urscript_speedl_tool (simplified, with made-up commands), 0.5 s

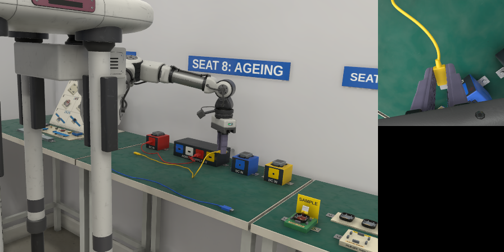R 139 359 1316, 2 100 -1, -35 2 94, 16. Base. Camera 466, 1 21 98, 100 -5 0

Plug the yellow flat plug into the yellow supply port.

speedl(in_tool([0.046, 0.150, 0.029, 0.00, -0.01, -0.69]), a=5)
rq_move(254)
set_base([0.000, 0.000, 0.000])
